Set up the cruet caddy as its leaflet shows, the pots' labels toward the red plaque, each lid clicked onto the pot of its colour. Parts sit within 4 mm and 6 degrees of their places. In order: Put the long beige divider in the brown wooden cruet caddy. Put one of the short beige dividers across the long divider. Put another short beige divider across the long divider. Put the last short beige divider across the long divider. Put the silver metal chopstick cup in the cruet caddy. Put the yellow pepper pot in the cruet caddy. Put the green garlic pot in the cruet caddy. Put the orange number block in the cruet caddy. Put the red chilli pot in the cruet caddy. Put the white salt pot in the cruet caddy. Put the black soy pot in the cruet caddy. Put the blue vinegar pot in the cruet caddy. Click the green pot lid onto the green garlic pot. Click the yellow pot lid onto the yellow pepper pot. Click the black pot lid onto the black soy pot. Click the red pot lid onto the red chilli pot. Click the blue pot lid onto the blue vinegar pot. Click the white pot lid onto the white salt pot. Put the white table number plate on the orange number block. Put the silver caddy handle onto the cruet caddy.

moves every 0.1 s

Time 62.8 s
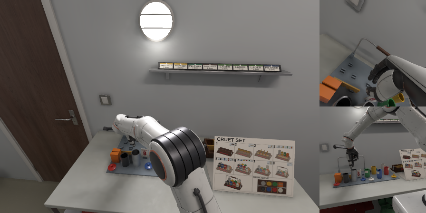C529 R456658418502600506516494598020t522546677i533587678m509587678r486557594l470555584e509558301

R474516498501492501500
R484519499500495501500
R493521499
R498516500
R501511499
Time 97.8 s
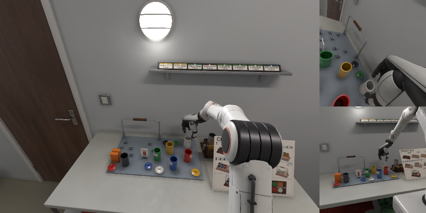C529 R548653431501600501452500588037t521527676i521607678m509562605r486557594l470555584e551555307

R478499494499482501500
R477500495499482502500
R477501495499481502500
R478500495500482501500
R478500494500482501500
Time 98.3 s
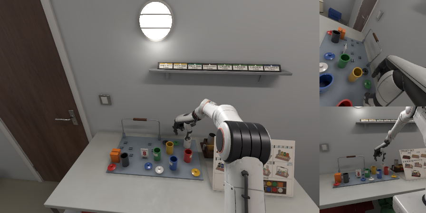C529 R536653428501600501424500566037t521527676i521607678m509562605r486557594l470555584e550558312

R478500494499482501500
R478500495499482501500
R478500495499482501500
R478500495499482501500
R479501495499483501500
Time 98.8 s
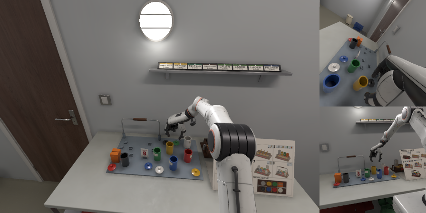C529 R524654426501600501407500536037t521527676i521607678m509562605r486557594l470555584e548564318

R482503495499485501500
R485504496499487501500
R489505497499490501500
R492507497499493500500
R496508498
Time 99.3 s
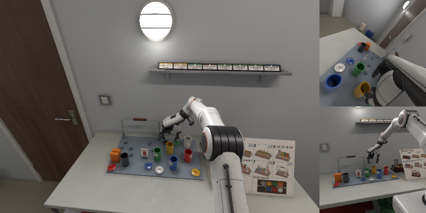C529 R517657424501600500401501517037t521527676i521607678m509562605r486557594l470555584e546570323

R499509498
R501507499
R501504499
R500502499
hold
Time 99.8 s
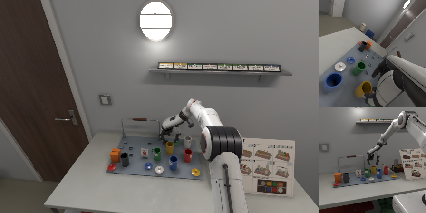C529 R517660424500600500401500517037t521527676i521607678m509562605r486557594l470555584e545572324

hold
hold
R502507498
R504515498
R503518499
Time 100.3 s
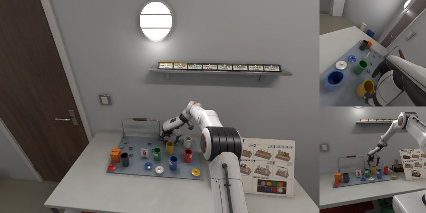C529 R518665424501600499401501517037t521527676i521607678m509562605r486557594l470555584e546573325

R501515499
R500512499
R501509499
R501504498
hold
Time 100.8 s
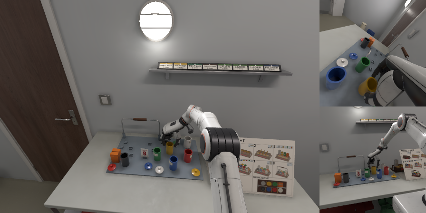C529 R518670424500600499401500517037t521527676i521607678m509562605r486557594l470555584e546575326

hold
hold
Rt500503500i500497500
Rt500505500i500494500
hold
Rt500504500i500494500
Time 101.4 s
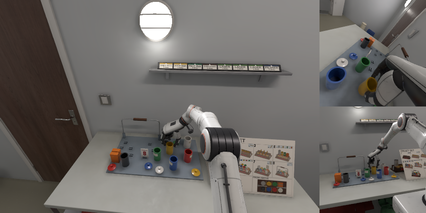C529 R518670424500600500401500517030t521531676i521602678m509562605r486557594l470555584e546574326

Rt500503500i500494500
Rt500498500i500494500
Rt500503500i500496499
Rt501510499i501491498m500500496r500500497l500501497
Rt502518497i502486497r500500496l501500496
Ri502485497m500500495r500500496l501501496
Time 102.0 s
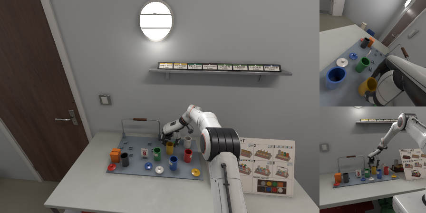C529 R518670424500600500401501517027t521532677i522599678m509562602r486557591l470556582e546574326

Rt501518496i502483496m500500495r500500496l501501496
Rr500500496
Rm500500496r500501496l500501497
Rt501516497m500500496r500501496l500501497
hold
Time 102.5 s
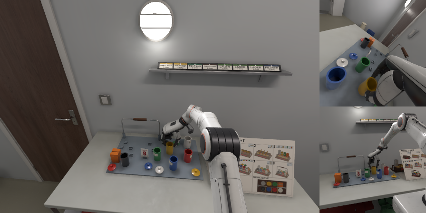C529 R518670424500600500401500517026t521533676i522599678m509562595r486558585l470558576e546574326

Rm500500496r500501496l500501497
Rm500501496l500501497
R500496499
R500492499t502517496m500502498r499502498
R501489499
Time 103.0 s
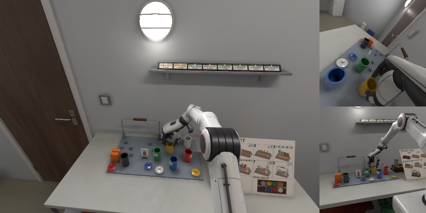C529 R518669424500600500401500517027t521533677i522599678m509563590r486559581l469559573e546574325

R501489499
R501492499
hold
hold
R501489499
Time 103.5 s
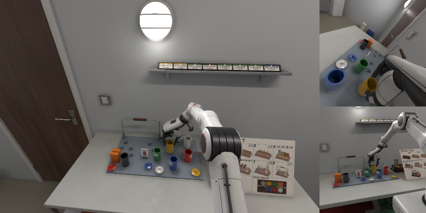C529 R518666424500600500401500517027t521533676i522599678m509564589r485560580l469559573e546573325

R503480500500502501500
R508474501501505501500
R514476500500508500500
R519477501500512500500
R522480502500514500500
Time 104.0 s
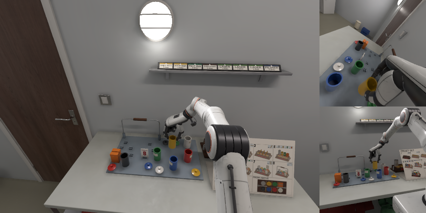C529 R523655425500600500404500529027t522533676i522599678m509564589r485560580l469559573e548567320

R525482503500516500500
R527485503500518500500
R528487503500518500500
R529488503500518499500
R528488503500518499500
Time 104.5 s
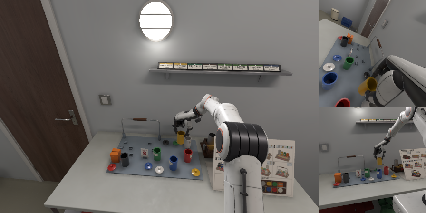C529 R538647427499600499419500559027t522533676i522599678m509564589r485560580l469559573e552560313

R527488503501518499500
R527488503501518499500
R527488503501518499500
R528489503500518499500
R528488503500518499500
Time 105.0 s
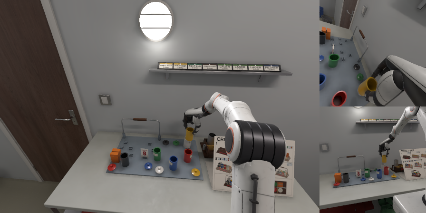C529 R553642430499600500444500583027t522533676i522599678m509564589r485560580l469559573e554555307

R528488503501518499500
R527488503501518499500
R527488503500518499500
R527488503500518499500
R528487503501518499500
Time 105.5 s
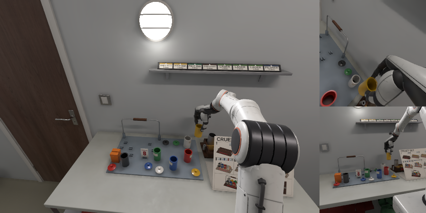C529 R568636432498600500476500597027t522533676i522599678m509564589r485560580l469559573e555552303

R528488503500518499500
R527489503500518498500
R527489503500518498500
R527488503500518499500
R528488503500518499500
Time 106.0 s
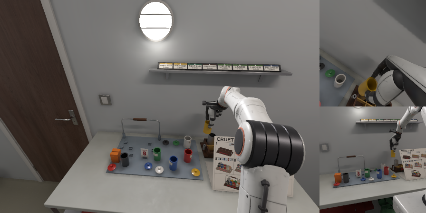C529 R583630434498600501511500599027t522533676i522599678m509564589r485560580l469559573e557552302

R528488503500518498500
R528488504500518498500
R527489504500518498500
R527492503500518498500
R525497503500517499500
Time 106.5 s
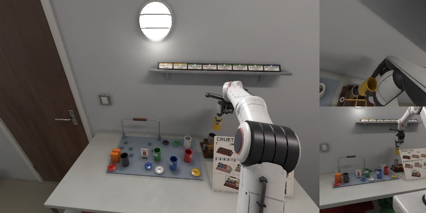C529 R598624437499600502545499590027t522533676i522599678m509564589r485560580l469559573e558555305

R522503503499515499500
R518511502499512498500
R515518501500510498500
R512527500500508499500
R509533500499507499500
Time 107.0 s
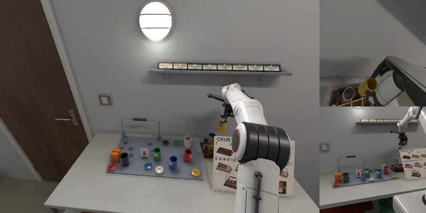C529 R608632438499600502563499577027t522533676i522599678m509564589r485560580l469559573e560559310

R506538500500504499500
R502538499500502499500
R501533498
R499526498
R499517499
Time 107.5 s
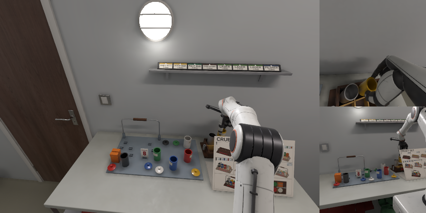C529 R610651438500600501567500574027t522533676i522599678m509564589r485560580l469559573e561563314

R499510499
R500506499
R500504499
Rt501517497r500501499
R500500499
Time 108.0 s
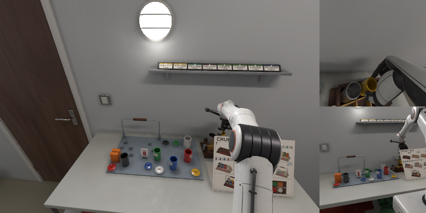C529 R610655439500600501567499574027t522533676i522599678m509564589r485560580l469559573e561564315

hold
hold
hold
R500502498
R501506498501501499500
R501508498
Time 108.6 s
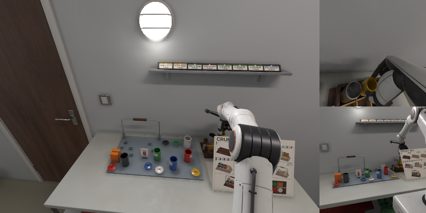C529 R610658438501600502567498574027t521533677i522599678m509564589r486561580l469559572e561564315

R500507499
R500507499
R500508499
R500511498
R500513498
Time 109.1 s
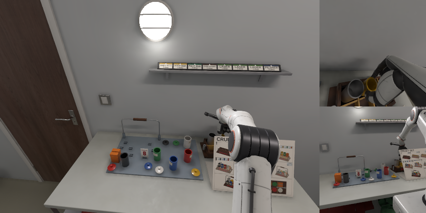C529 R611663438501600502567498574027t521533677i522599678m509564589r486561580l469559572e562566316

R500513499
R500510499
R499507499
R499505499
R500503499
